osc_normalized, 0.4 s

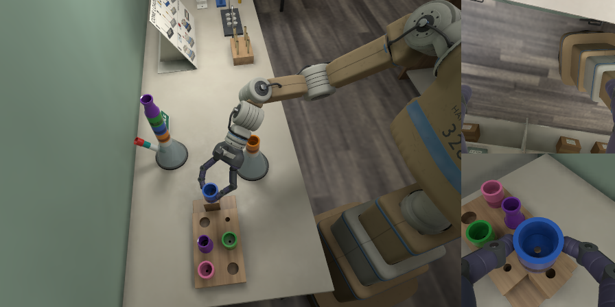R 571 -258 174, 65 43 -63, 55 -83 0, 39, tips 0 -28 145, 0 27 146. L 335 464 528, 0 0 -100, 0 -100 0, 126, tips 0 75 146, 0 -74 147. Base. Camera 594 71 888, -14 -51 -85, -94 34 -5

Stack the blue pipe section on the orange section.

[-0.430, -0.291, 0.264, -0.006, -0.003, 0.135, 0.62, 0.000, 0.000, 0.000, 0.000, 0.000, 0.000, -0.001, -0.004, 0.002, 0.000, 0.000, 0.000, -1.00, 0.000, 0.000, 0.000, 0.000, 0.000, 0.000, 0.000, 0.000, 0.000]
